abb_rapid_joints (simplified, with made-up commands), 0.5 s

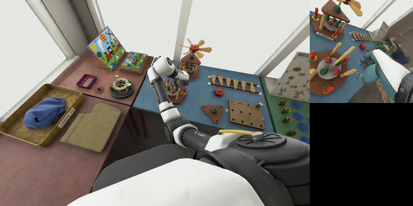R joints 29 -2 79 -47 -106 72, 481 -337 175, -11 -10 -99, 5 -99 10, 24, tips 14 27 124, 24 66 125, 6 67 125, -10 40 66, -21 40 59. Torso joints 442. Base. Camera 59 -26 732, 52 -18 -83, -32 -95 0
MoveAbsJ [28.7,-1.8,78.6,-46.6,-105.8,72.2], v10, fine, tool0;
g_MoveTo 24.5;
Set_thumb [14.5,27.1,124.1];
Set_index [23.7,66.3,125.2];
Set_middle [5.8,66.8,124.9];
Set_ring [-9.7,40.2,66.3];
Set_little [-21.1,39.6,59.3];
Set_torso [441.9];
Set_base [0.0,0.0,0.0];

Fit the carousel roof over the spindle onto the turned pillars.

MoveAbsJ [14.8,7.1,97.3,-36.0,-101.9,76.3], v150, fine, tool0;
g_MoveTo 55.8;
Set_thumb [15.5,11.1,124.1];
Set_index [23.7,82.3,125.2];
Set_middle [6.8,82.8,124.9];
Set_ring [-9.7,40.2,66.5];
Set_little [-20.9,39.6,59.3];
Set_base [-0.1,-0.1,0.0];
